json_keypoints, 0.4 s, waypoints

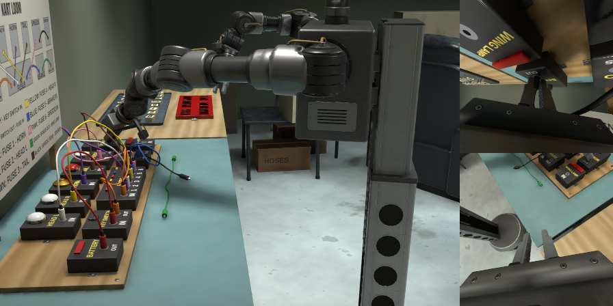R 462 -389 180, 8 64 -76, 99 -13 0, 23. L 766 -106 64, 63 -36 -69, 50 87 0, 12. Base. Camera 10 1455 536, 21 -93 -30, -98 -22 -1
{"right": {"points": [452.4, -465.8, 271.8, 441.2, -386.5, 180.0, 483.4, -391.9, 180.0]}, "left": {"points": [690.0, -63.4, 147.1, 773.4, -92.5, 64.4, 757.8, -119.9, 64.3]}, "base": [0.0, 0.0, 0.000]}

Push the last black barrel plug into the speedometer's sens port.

{"right": {"points": [452.2, -465.7, 271.6, 440.9, -386.3, 179.8, 483.1, -391.7, 179.8]}, "left": {"points": [687.2, -61.9, 150.4, 774.5, -84.6, 68.0, 751.4, -125.0, 67.8]}}
